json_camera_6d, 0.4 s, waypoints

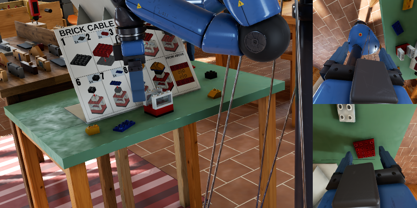R 107 -174 1721, 10 94 34, 72 -30 62, 82. L -43 -35 1024, 10 94 34, -6 -33 94, 94. Base. Camera 460, -10 -94 -34
{"right": {"position": [0.107, -0.174, 1.721], "rotation": [-0.683, -0.181, 0.708, 0.723, -0.302, 0.621], "gripper": 0.082}, "left": {"position": [-0.043, -0.035, 1.024], "rotation": [-0.993, 0.116, -0.019, -0.057, -0.333, 0.941], "gripper": 0.094}, "base": [0.000, 0.000, 0.000]}

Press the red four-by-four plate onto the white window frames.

{"right": {"position": [0.110, -0.153, 1.728], "rotation": [-0.683, -0.181, 0.707, 0.723, -0.302, 0.621], "gripper": 0.082}, "left": {"position": [-0.043, -0.035, 1.024], "rotation": [-0.993, 0.116, -0.018, -0.056, -0.334, 0.941], "gripper": 0.094}, "base": [0.000, 0.000, 0.000]}
